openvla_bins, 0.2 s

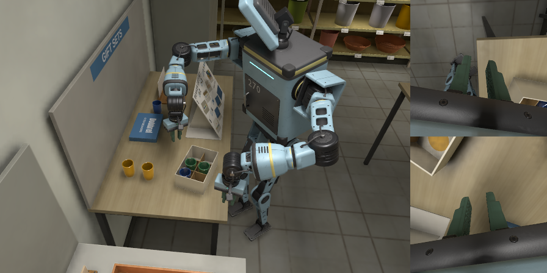R -143 7 1521, -4 75 66, -84 33 -43, 24. L 92 254 1219, -2 74 67, -94 -25 25, 24. Base. Camera 1162, 2 -74 -67

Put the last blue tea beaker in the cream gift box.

111 100 157 128 122 121 55 128 128 128 128 128 128 55 128 128 128
